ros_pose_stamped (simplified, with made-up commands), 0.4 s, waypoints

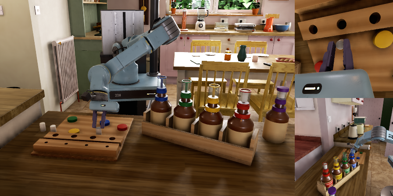R 609 -138 53, 54 -13 -83, -22 -98 1, 19. Base. Camera 1453 -63 464, -93 13 -35, 13 99 1
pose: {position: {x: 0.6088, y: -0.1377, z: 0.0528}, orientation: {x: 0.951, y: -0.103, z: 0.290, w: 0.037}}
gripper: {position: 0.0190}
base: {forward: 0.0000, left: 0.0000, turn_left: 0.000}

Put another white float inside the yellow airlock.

pose: {position: {x: 0.6234, y: -0.0699, z: 0.1917}, orientation: {x: 0.955, y: -0.046, z: 0.292, w: 0.020}}
gripper: {position: 0.0162}
base: {forward: -0.0001, left: 0.0000, turn_left: 0.000}
